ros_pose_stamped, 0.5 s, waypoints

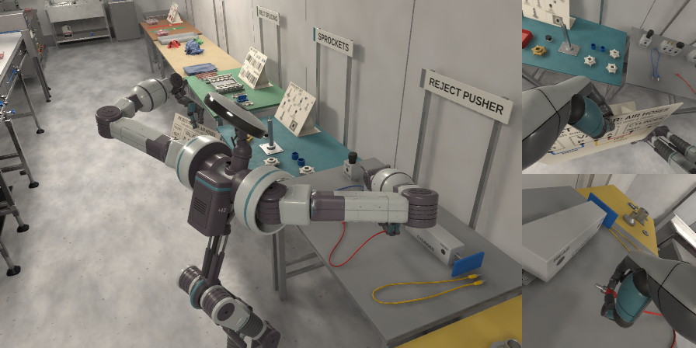R 593 -350 47, -1 9 -100, -35 -93 -8, 1, tips 25 41 133, 28 69 135, 9 56 79. L 321 643 361, -42 -57 -71, -86 0 50, 0, tips 20 -48 153, 27 -64 154, 6 -66 154. Base. Camera -732 -1092 1240, 55 66 -51, 74 -67 -6
right_pose: {position: {x: 0.5933, y: -0.3501, z: 0.0474}, orientation: {x: -0.983, y: 0.176, z: 0.013, w: 0.042}}
right_gripper: {position: 0.0010}
right_thumb: {thumb_x: 0.0251, thumb_y: 0.0410, thumb_z: 0.1332}
right_index: {index_x: 0.0279, index_y: 0.0686, index_z: 0.1346}
right_middle: {middle_x: 0.0088, middle_y: 0.0560, middle_z: 0.0787}
left_pose: {position: {x: 0.3211, y: 0.6431, z: 0.3615}, orientation: {x: 0.705, y: -0.598, z: 0.027, w: 0.380}}
left_gripper: {position: 0.0000}
left_thumb: {thumb_x: 0.0204, thumb_y: -0.0479, thumb_z: 0.1526}
left_index: {index_x: 0.0274, index_y: -0.0645, index_z: 0.1544}
left_middle: {middle_x: 0.0061, middle_y: -0.0662, middle_z: 0.1543}
base: {forward: 0.0000, left: 0.0000, turn_left: 0.000}

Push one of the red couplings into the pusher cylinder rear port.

right_pose: {position: {x: 0.5934, y: -0.3501, z: 0.0474}, orientation: {x: -0.983, y: 0.177, z: 0.014, w: 0.043}}
right_gripper: {position: 0.0004}
right_thumb: {thumb_x: 0.0295, thumb_y: 0.0610, thumb_z: 0.1233}
right_index: {index_x: 0.0309, index_y: 0.0517, index_z: 0.1247}
right_middle: {middle_x: 0.0088, middle_y: 0.0551, middle_z: 0.0786}
left_pose: {position: {x: 0.3217, y: 0.6432, z: 0.3622}, orientation: {x: 0.705, y: -0.598, z: 0.025, w: 0.381}}
left_thumb: {thumb_x: 0.0263, thumb_y: -0.0799, thumb_z: 0.1387}
left_index: {index_x: 0.0288, index_y: -0.0437, index_z: 0.1443}
left_middle: {middle_x: 0.0066, middle_y: -0.0557, middle_z: 0.1491}
